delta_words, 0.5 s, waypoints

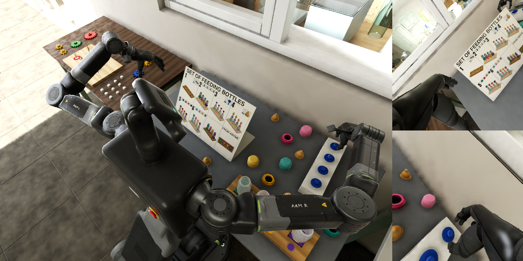R 527 861 524, 0 100 1, 38 -1 92, 48, tips 15 15 124, 23 79 126, 6 78 125, -10 40 66, -22 39 60. L -279 681 841, 1 100 0, -88 0 -47, 96, tips 15 12 123, 21 -106 124, 4 -106 125, -13 -107 122, -28 -104 102. Base. Camera 974, -8 81 58, 100 10 0

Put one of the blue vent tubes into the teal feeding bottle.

R left 1 down 27 away 1 tipaway 0 close 18t500509500i500489500m500490500r500500499l501500499 L right 0 B500500500
